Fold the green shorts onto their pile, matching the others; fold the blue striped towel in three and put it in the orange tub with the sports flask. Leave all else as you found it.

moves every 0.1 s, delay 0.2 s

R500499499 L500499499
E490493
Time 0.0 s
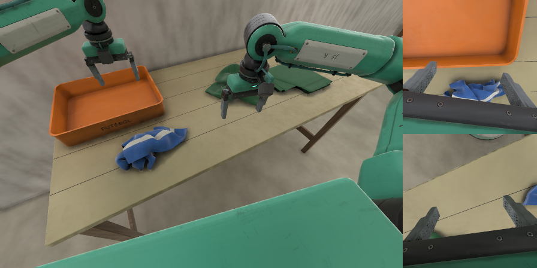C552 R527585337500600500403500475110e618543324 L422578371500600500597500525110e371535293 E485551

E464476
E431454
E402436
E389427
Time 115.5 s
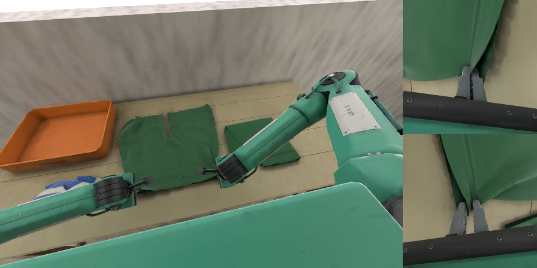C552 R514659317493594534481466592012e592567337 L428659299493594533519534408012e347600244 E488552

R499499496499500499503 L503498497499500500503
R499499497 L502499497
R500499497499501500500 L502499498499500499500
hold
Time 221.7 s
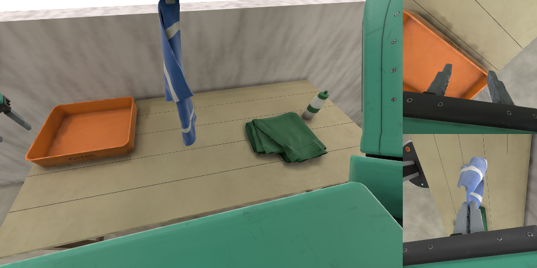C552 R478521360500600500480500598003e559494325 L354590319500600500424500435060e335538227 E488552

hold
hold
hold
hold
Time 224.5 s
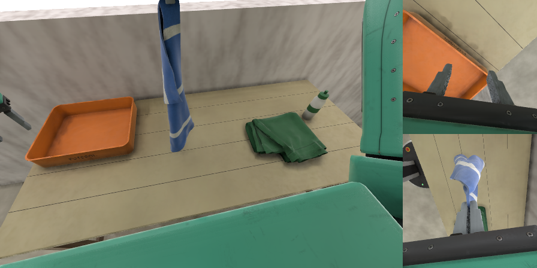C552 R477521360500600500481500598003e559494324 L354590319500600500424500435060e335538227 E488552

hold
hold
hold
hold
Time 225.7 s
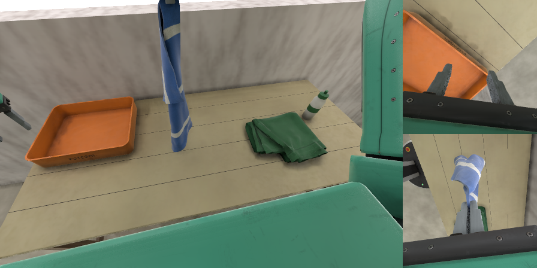C552 R477521360500600500481500598003e559494324 L354590319500600500424500435060e335538227 E488552

hold
hold
hold
hold
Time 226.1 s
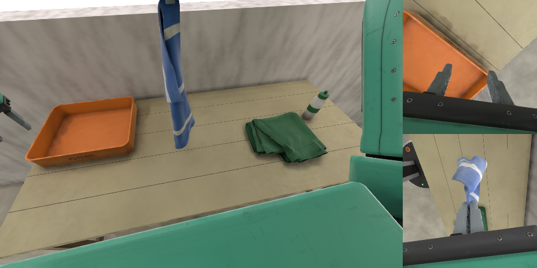C552 R477521360500600500481500598003e559494324 L354590319500600500424500435060e335538227 E488552

hold
hold
hold
hold
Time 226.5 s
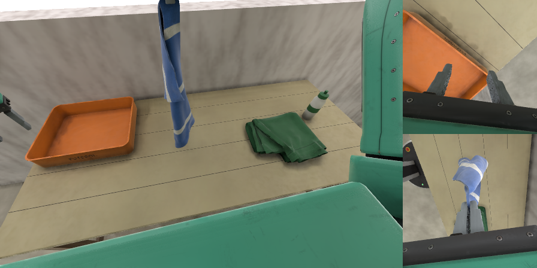C552 R477521360500600500481500598003e559494324 L354590319500600500424500435060e335538227 E488552

hold
hold
hold
hold
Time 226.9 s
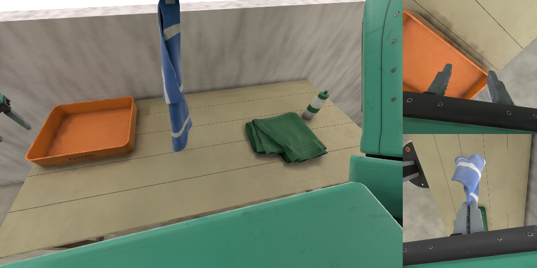C552 R477521360500600500481500598003e559494324 L354590319500600500424500435060e335538227 E488552

hold
hold
hold
hold
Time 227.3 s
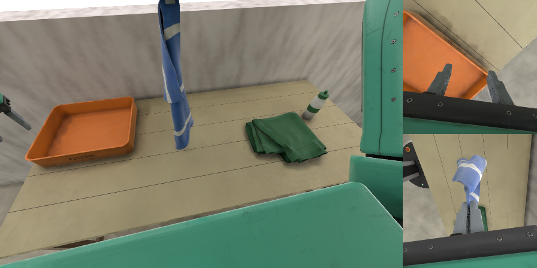C552 R477521360500600500481500598003e559494324 L354590319500600500424500435060e335538227 E488552

hold
hold
hold
hold
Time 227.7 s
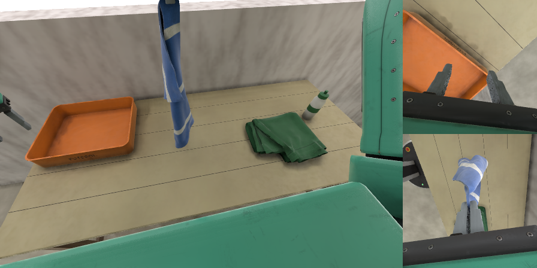C552 R477521360500600500481500598003e559494324 L354590319500600500424500435060e335538227 E488552

hold
hold
hold
hold
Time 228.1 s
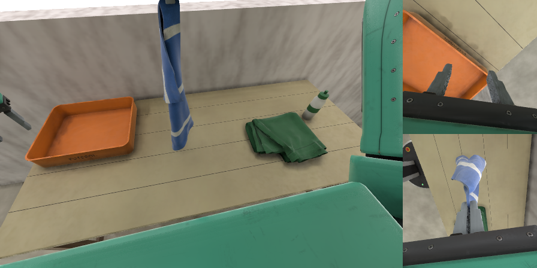C552 R477521360500600500481500598003e559494324 L354590319500600500424500435060e335538227 E488552

hold
hold
hold
hold
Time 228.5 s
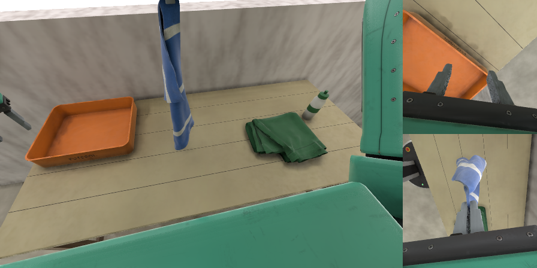C552 R477521360500600500481500598003e559494324 L354590319500600500424500435060e335538227 E488552

hold
hold
hold
hold
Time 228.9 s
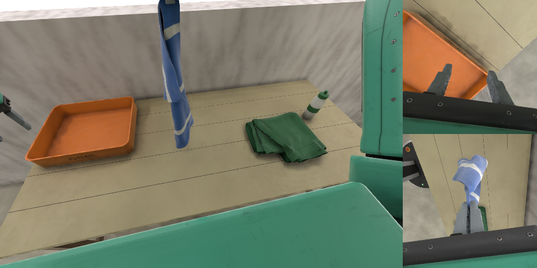C552 R477521360500600500481500598003e559494324 L354590319500600500424500435060e335538227 E488552

hold
hold
hold
hold
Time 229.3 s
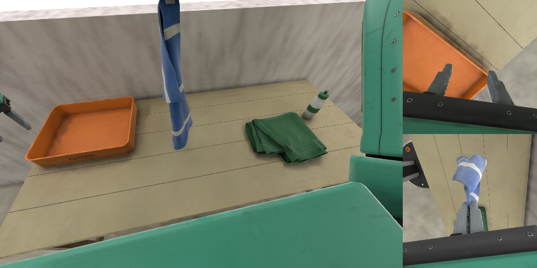C552 R477521360500600500481500598003e559494324 L354590319500600500424500435060e335538227 E488552

hold
hold
hold
hold
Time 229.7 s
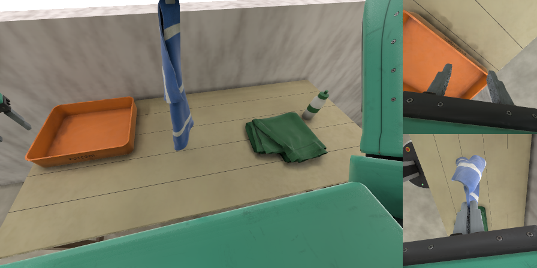C552 R477521360500600500481500598003e559494324 L354590319500600500424500435060e335538227 E488552

hold
hold
hold
hold
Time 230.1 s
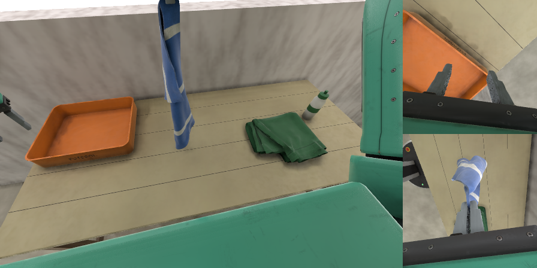C552 R477521360500600500481500598003e559494324 L354590319500600500424500435060e335538227 E488552

hold
hold
hold
hold
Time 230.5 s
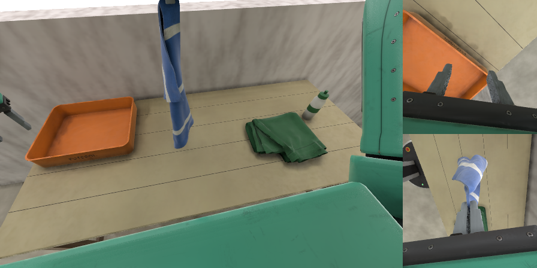C552 R477521360500600500481500598003e559494324 L354590319500600500424500435060e335538227 E488552

hold
hold
hold
hold
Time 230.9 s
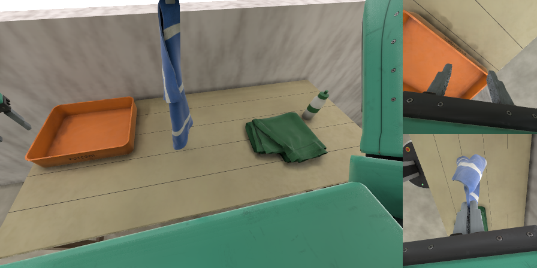C552 R477521360500600500481500598003e559494324 L354590319500600500424500435060e335538227 E488552

hold
hold
hold
R503499500500503500500
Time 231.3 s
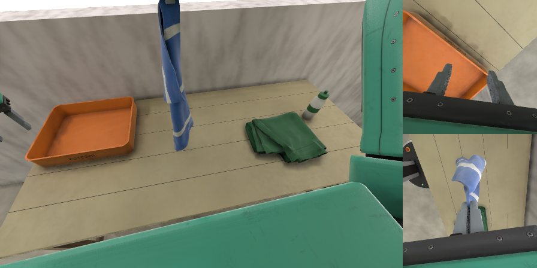C552 R477521360500600500481500598003e559494324 L354590319500600500424500435060e335538227 E488552

R504499501500507500500
R504499502500511500500
R504498503500513500500
R504498503500514500500
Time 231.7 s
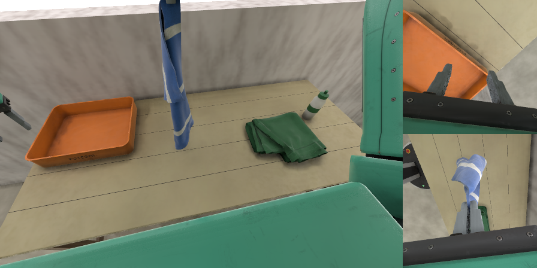C552 R478521360501600500485501599003e559494324 L354590319500600500424500435060e335538227 E488552

R505499503501514500500
R505499503501513500500
R505499502500513501500
R505499503500514501500
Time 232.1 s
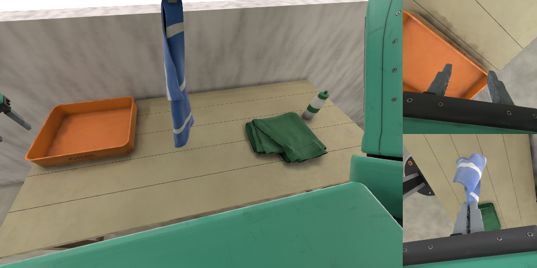C552 R479521362501600500505500600003e560493324 L354590319500600500424500435060e335538227 E488552

R505499503500514500500
R504499503500514500500
R504499503500514500500
R505498503500514500500
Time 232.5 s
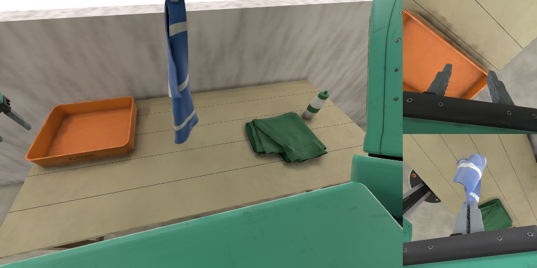C552 R481521364500600499527500596003e560492323 L354590319500600500424500435060e335538227 E488552

R505498503501514500500e498496498
R505499503501514500500e498496497
R505499502500513500500e498498498
R505499502500513500500
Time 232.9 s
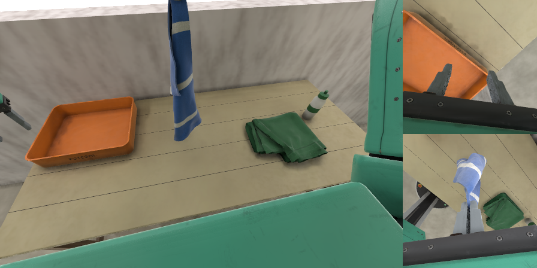C552 R482521366500600500543500590003e561491322 L354590319500600500424500435060e335538227 E488552

R504499503500514500500
R504499503500514500500
R505499503500514500500
R505498503501514500500
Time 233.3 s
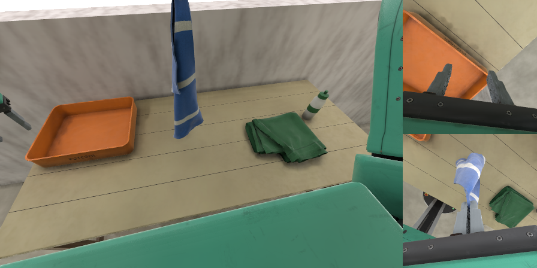C552 R483521367500600500560500580003e561490321 L354590319500600500424500435060e335538227 E488552

R505498503501514500500
R505499503500513500500
R505499503500513500500
R504499503500514500500
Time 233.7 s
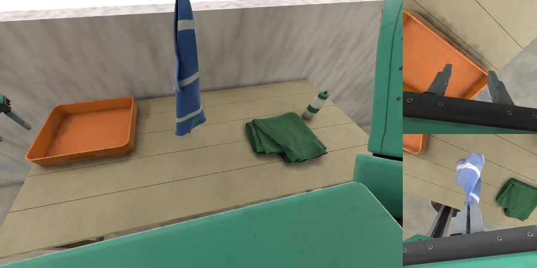C552 R484520369500600500575500566003e561489321 L354590319500600500424500435060e335538227 E488552

R504498502500514501500
R504499502500511500500
R504499501501507500500
hold
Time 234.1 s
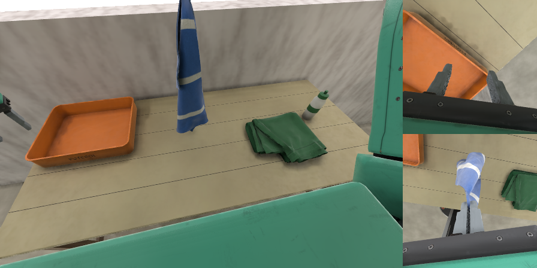C552 R486520371500600499588500548003e561489320 L354590319500600500424500435060e335538227 E488552

R502499499500502500500
hold
hold
hold
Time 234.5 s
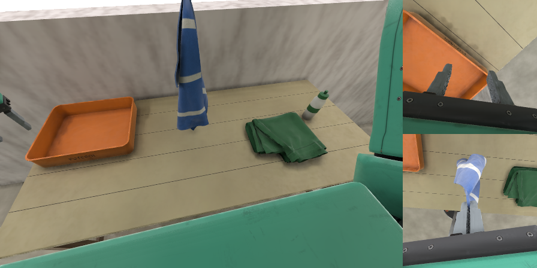C552 R486520371500600500590500544003e561489320 L354590319500600500424500435060e335538227 E488552

hold
hold
R502499498
hold
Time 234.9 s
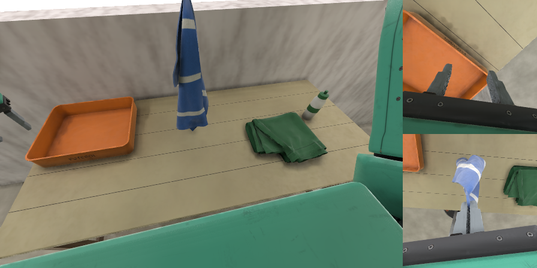C552 R486521371501600500590500544003e561489320 L354590319500600500424500435060e335538227 E488552

hold
hold
hold
hold
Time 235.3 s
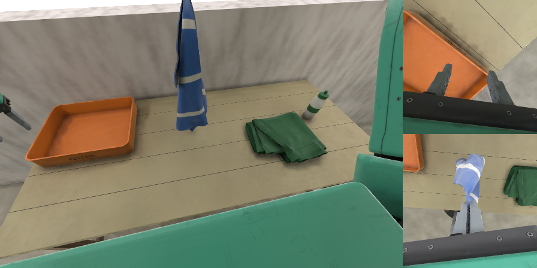C552 R486521371500600500590500544003e561489320 L354590319500600500424500435060e335538227 E488552

hold
hold
L503499500501500500500
L508498503502500498500
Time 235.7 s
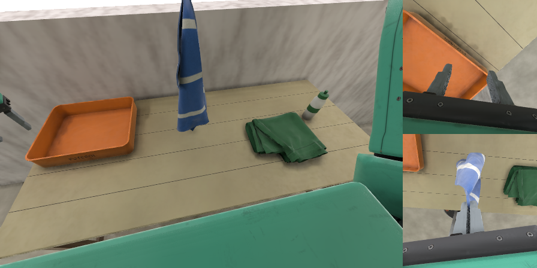C552 R486521371500600500590500544003e561489320 L354590319500600500424500435060e335538227 E488552

L515498507503501496500
L523498512505502494500
L531497516507502492500
L540495520509502489500e502495511
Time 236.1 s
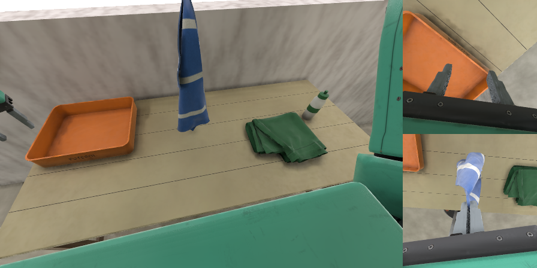C552 R486520371501600500590500544003e561489320 L357590321503600502424504435060e335538228 E488552

L548493523510503487500e502495512
L556489524511503484500e503496516
L563486524512502481500e503498516
L569481525512501478500e503498517
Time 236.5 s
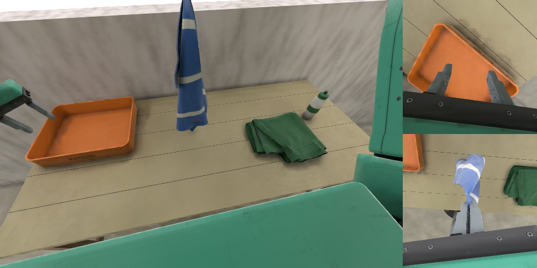C552 R486521371501600500590500544003e561489320 L372589329518597514424523439060e335537232 E488552

L575477523512500476500e504498519
L578471522511499473500e505499522
L579466519510498471500e505500522
L578461517508496469500e506501524
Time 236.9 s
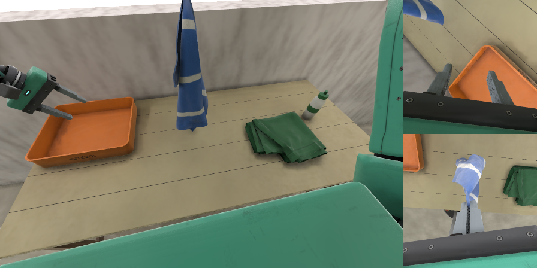C552 R486521371501600500590500544003e561489320 L404581341550581530437558448060e337535241 E488552

L574458514506494468500e506501523
L569455512504492467500e507505525
L562453511501490466500e508506526
L554455510498489466500e508508526
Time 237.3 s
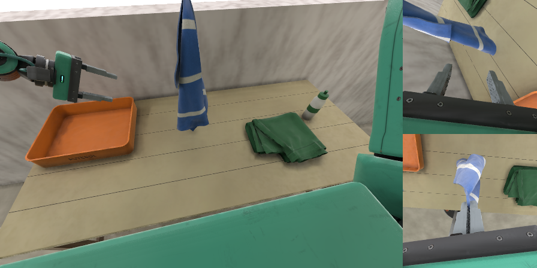C552 R486521371501600500590500544003e561489320 L436565348577549541472583452060e340535250 E488552

L546459510495487467500e509508526
L537465510492486468500
L529472510490484470500
L521480510487483472500e510513525
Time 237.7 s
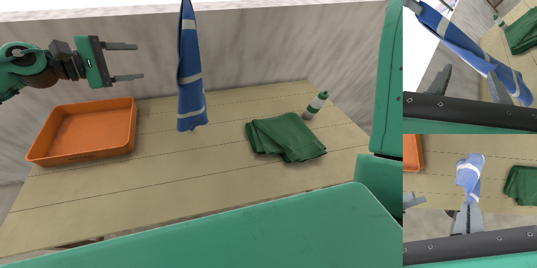C552 R486521371501600500590500544003e561489320 L455549352584517552516584448060e343536258 E488552

L516489509485483475500e512515526
L511499508483484478500e511517524
L507507506482484481500e513514523
L504513503482484485500e513513521
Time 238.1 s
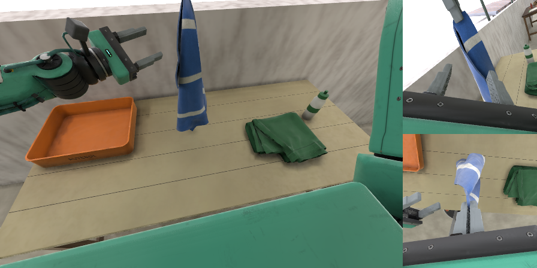C552 R486521371500600500590500544003e561489320 L465541357571496570558558443060e347540268 E488552

L503518499482484488500e511511519
L502522496482485490500e511512518
L501525493482486492500e511513517
L500526491483488494500e510510514
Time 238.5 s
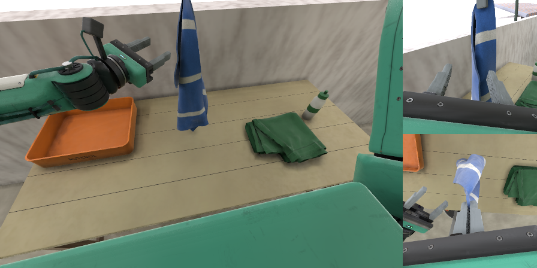C552 R486521371500600500590500544003e561489320 L467546359553503585582527449060e351545277 E488552

L499525489484489497500e510509513
L499523488486490498500e507509511
L499520487488492499500e507507509
L499517488490494500500e506508507
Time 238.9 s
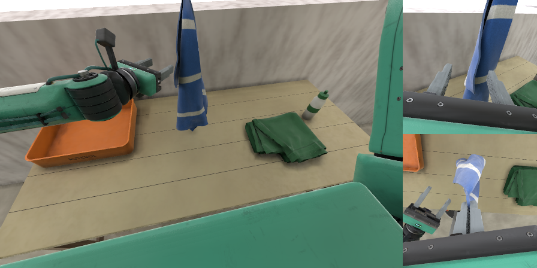C552 R486521371500600500590500544003e561489320 L466559355536523590592506462060e357551284 E488552

L499513490492495500500e506505506
L500509492494496500500e504504505
L500506494496498500500e502502502
Le500502500
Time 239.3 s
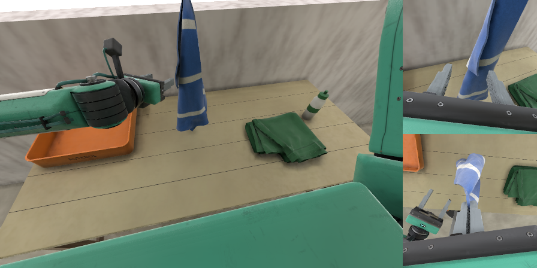C552 R486521371500600500590500544003e561489320 L465565351529534589595501469060e358553286 E488552

hold
hold
L501499499500499501497
L505502501500497501500
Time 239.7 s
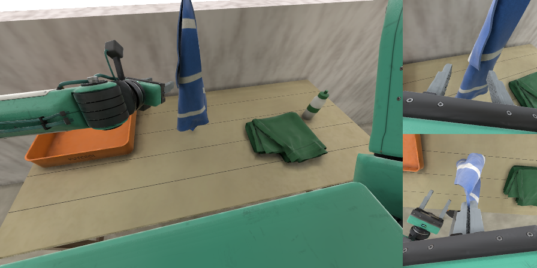C552 R486520371500600500590500544003e560488320 L465567350527537589596500471060e359553286 E488552

L510504503500495500495
R502499499 L514506506500492500500
L516507508500490500495
L515508509500489500500
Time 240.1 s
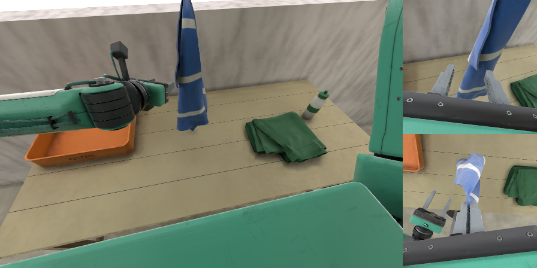C552 R486520371500600500590500544003e561488320 L467568351522538590597500476052e365554293 E488552

L511508510500489500500
L508508510501491501500
L505507511501494501500
L503507513500497500500
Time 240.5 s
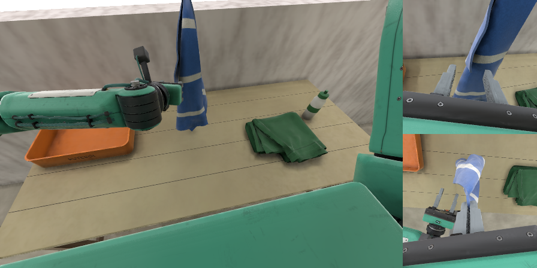C552 R486520371500600500590500544003e560488320 L473572355508538592600500491047e376556302 E488552

L502507515500499500497e503504502
L502507517500500500500e501503501
L500506518e500502500
L499505515
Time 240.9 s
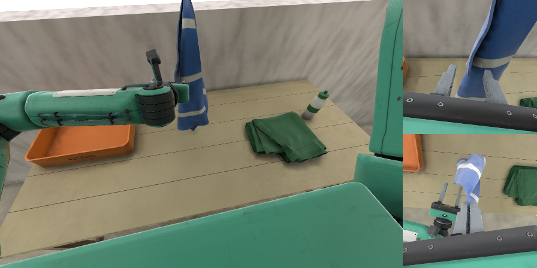C552 R486521371500600500590500544003e561488320 L474575361504537593600501495044e379558303 E488552

L499502510
L499501504
hold
hold
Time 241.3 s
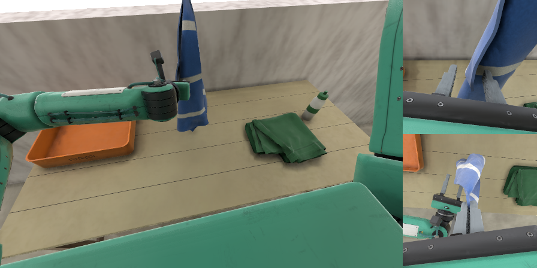C552 R486521371500600500590500544003e561489320 L474578368504537593600501495044e379559303 E488552

hold
hold
hold
hold
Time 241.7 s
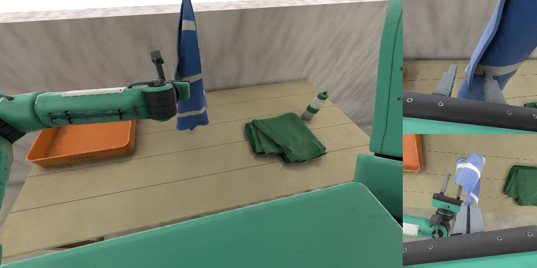C552 R486521371500600500590500544003e561489320 L474578368504537593600501495044e379560303 E488552

hold
hold
hold
hold
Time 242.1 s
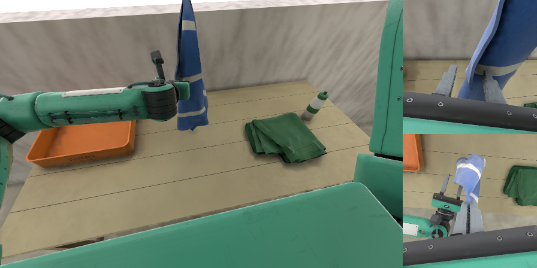C552 R486521371500600500590500544003e561489320 L474578368504537593600501495044e379560303 E488552

hold
hold
hold
hold
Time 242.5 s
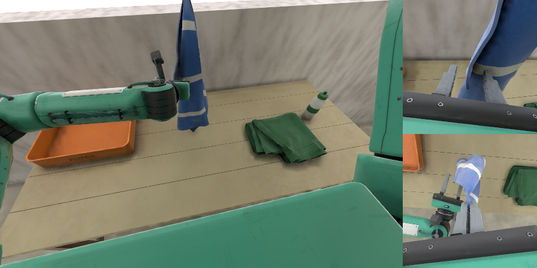C552 R486521371500600500590500544003e561489320 L474578368504537593600501495044e379560303 E488552

hold
hold
hold
hold
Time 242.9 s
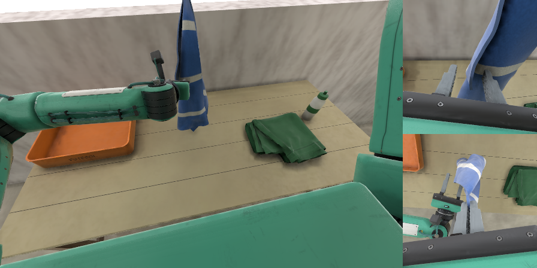C552 R486521371500600500590500544003e561489320 L474578368504537593600501495044e379560303 E488552

hold
hold
hold
hold
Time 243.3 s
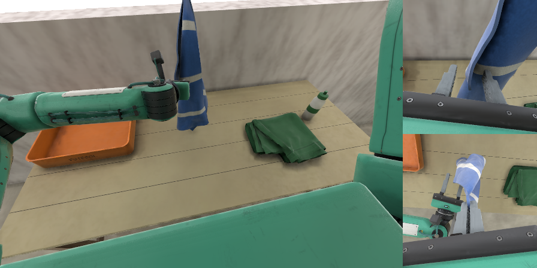C552 R486521371500600500590500544003e561489320 L474578368504537593600501495044e379560303 E488552

hold
hold
hold
L500499499500500500492
hold
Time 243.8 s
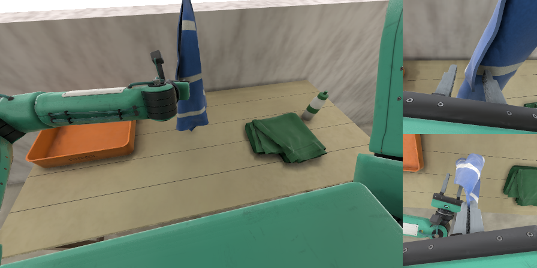C552 R486521371500600500590500544003e561489320 L474578368504537593600501495044e379560303 E488552

hold
hold
L500499499500500500485
hold
